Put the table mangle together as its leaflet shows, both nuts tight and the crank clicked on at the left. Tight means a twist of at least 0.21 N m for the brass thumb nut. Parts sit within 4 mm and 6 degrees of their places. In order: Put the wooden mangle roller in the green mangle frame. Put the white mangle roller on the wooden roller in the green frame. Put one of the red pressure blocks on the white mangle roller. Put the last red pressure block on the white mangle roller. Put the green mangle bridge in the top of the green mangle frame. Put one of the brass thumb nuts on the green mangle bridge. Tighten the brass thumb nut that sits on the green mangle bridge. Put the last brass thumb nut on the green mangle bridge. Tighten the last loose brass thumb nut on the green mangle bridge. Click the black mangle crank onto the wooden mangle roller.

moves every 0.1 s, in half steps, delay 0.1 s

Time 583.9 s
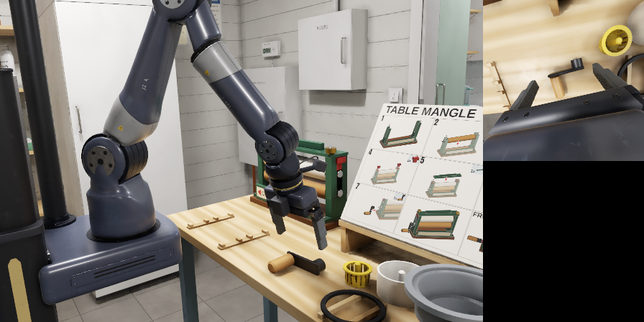C513 R528592454522596518564499423110e474463453

hold
hold
hold
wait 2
R502500502
hold
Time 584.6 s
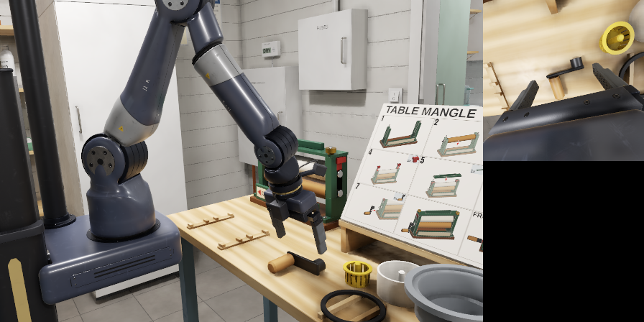C513 R529593454522596517564499423110e474463453

R500500502
hold
hold
R500516500
R500532500
R498544500
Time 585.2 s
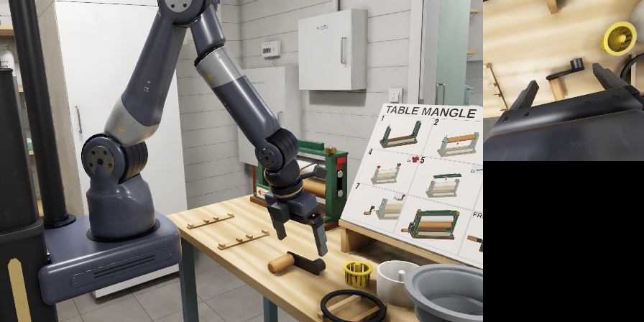C513 R529597454522596517564499423110e477465453

R498548498
R498544498
R500532500
R500518500500500500500
hold
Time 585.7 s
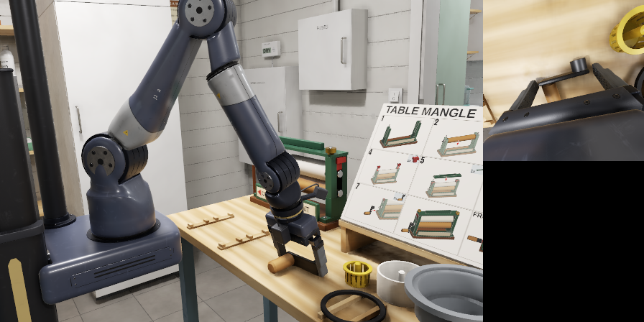C513 R529607454522596517564499423110e485472451

hold
R498498500500500500460
R498498500500500500460
R500500500500500500460
R500500500500500500460
R500500500500500500460
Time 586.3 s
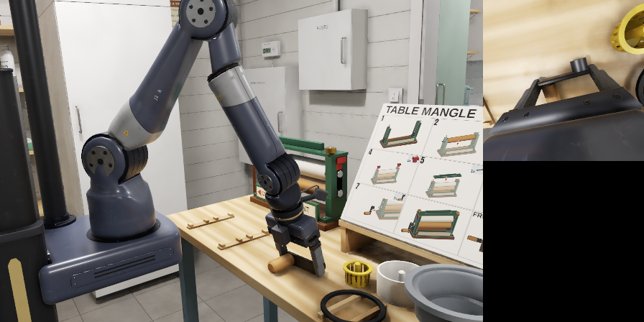C513 R529606454522596517564499423092e485472451

R500500500500500500490
R500500500500500500490
R498500500500500500490
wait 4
R498478500
R496456503500498500500
R484434511498490502500
R466422525495480505500
